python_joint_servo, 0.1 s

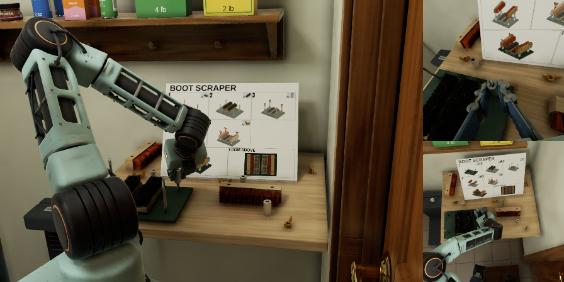R joints -67 49 -69 129 -65 -68 -122, 522 221 893, 46 55 -70, 77 -64 0, 19. Torso joints 293. Base. Camera -380 -496 1414, 78 52 -35, 54 -84 -5
arm.servo_j([-1.166, 0.862, -1.206, 2.246, -1.134, -1.183, -2.134])
arm.gripper.move(0.019)
torso.move(0.293)
base.move(0.000, 0.000, 0.000)

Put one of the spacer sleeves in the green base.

arm.servo_j([-1.133, 0.912, -1.153, 2.248, -1.070, -1.199, -2.178])
arm.gripper.move(0.009)
